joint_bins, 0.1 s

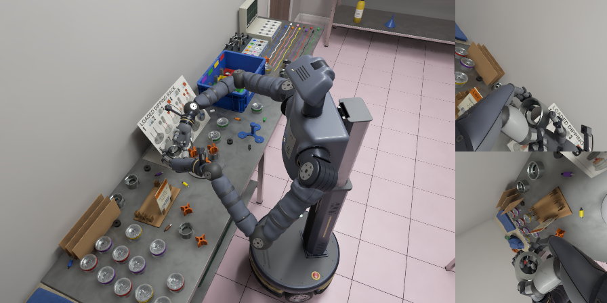R joints 67 51 -74 97 133 -31 102, 595 -67 289, 15 93 33, 35 26 -90, 67, tips 15 7 125, 23 88 125, 6 89 125, -10 40 66, -21 39 59. L joints 34 16 -39 112 14 -48 111, 591 -49 291, 31 -94 -13, -94 -32 9, 56, tips 16 -11 125, 23 -83 125, 5 -81 125, -10 -43 56, -22 -42 51. Torso joints 721. Base. Camera 387 911 1305, -1 -67 -74, -100 6 -4

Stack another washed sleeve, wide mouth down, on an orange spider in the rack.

128 128 128 128 128 128 128 186 128 122 128 128 131 128 128 130 128 128 128 130 128 128 129 128 128 128 128 128 128 128 108 128 128 128 128 128 128 128 128 128 128 128 128 128 128 128 128 128 128 128
